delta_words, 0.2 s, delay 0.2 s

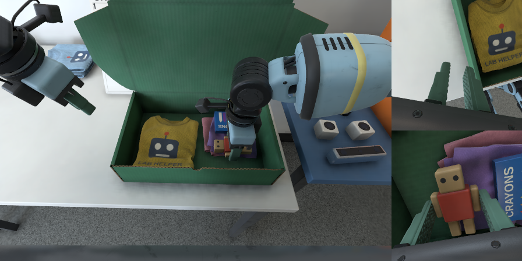R 96 437 264, -1 100 0, 1 0 100, 60. L -223 280 261, 13 96 23, 87 0 -50, 20. Base. Head 0 54. Camera 1260, 0 81 58, 100 0 0

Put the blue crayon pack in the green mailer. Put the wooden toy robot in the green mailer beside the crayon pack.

R down 10 away 1 close 4 L right 0 tipaway 0 B500500500
